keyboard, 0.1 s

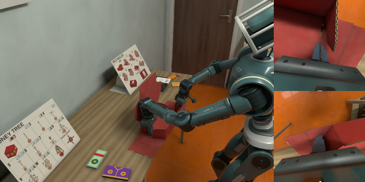R 254 957 1402, -17 98 9, -48 0 -88, 0. L 56 967 1177, 13 99 -8, -49 0 -87, 3. Base. Camera 1763, -2 49 87, 100 3 0

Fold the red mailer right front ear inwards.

R> a14 f1 s9 k2 l3 L> x3
